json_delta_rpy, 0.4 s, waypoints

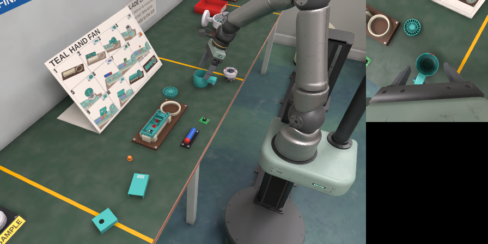R -114 -432 71, 24 -35 -91, -83 -56 0, 87. Base. Camera 880 -61 775, -65 -31 -69, -43 90 0

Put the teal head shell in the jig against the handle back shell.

{"arm": {"position": {"x": 7.8, "y": -12.2, "z": -30.7}}, "base": {"forward": -0.1, "left": 0.0, "turn_left": 0.0}}
